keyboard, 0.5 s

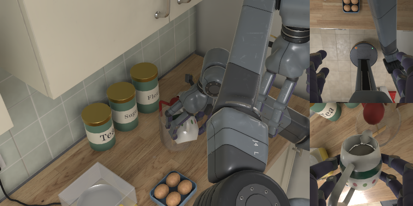R 31 915 911, -35 93 6, 85 29 44, 73, tips 22 -47 175, 22 46 175, -22 46 176, -22 -47 175. L 244 621 678, 0 100 0, 66 0 75, 151, tips 22 88 176, 22 -88 176, -22 -88 176, -22 88 176. Camera 1093, -5 66 75, 100 7 0

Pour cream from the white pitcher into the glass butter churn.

R> d1 w1 x15
